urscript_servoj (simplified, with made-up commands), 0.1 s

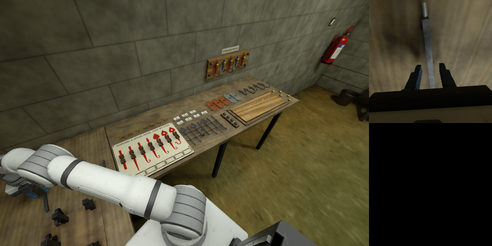R joints -29 72 47 4 67 35, 678 358 34, -12 2 -99, -13 -99 0, 36. Torso joints 539. Base. Camera -21 89 774, 48 -53 -70, -74 -67 0
servoj([-0.5037, 1.2481, 0.8216, 0.0757, 1.1664, 0.6048])
rq_move(172)
set_torso([0.539])
set_base([0.000, 0.000, 0.0000])

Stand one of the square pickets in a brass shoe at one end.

servoj([-0.5018, 1.2677, 0.8159, 0.0786, 1.1448, 0.6001])
rq_move(212)
set_base([0.000, 0.000, -0.0002])
